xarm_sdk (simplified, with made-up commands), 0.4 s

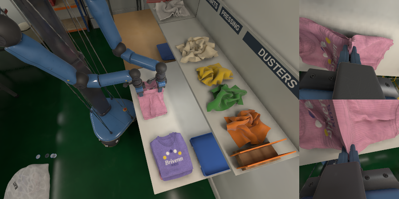R 396 138 91, 9 4 -99, 76 -65 5, 7. L 489 251 92, 3 -7 -100, 76 -65 7, 8. Base. Camera 817 -286 1002, -32 40 -86, 81 59 -3
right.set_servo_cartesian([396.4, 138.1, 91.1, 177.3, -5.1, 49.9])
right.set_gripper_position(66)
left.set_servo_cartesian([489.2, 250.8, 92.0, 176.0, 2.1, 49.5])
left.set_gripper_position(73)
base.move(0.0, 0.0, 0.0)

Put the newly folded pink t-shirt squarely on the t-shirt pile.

right.set_servo_cartesian([396.9, 138.7, 141.9, 174.2, -6.8, 50.1])
right.set_gripper_position(56)
left.set_servo_cartesian([489.6, 252.0, 143.1, 171.9, 1.0, 49.4])
left.set_gripper_position(39)
base.move(0.0, 0.1, 0.0)
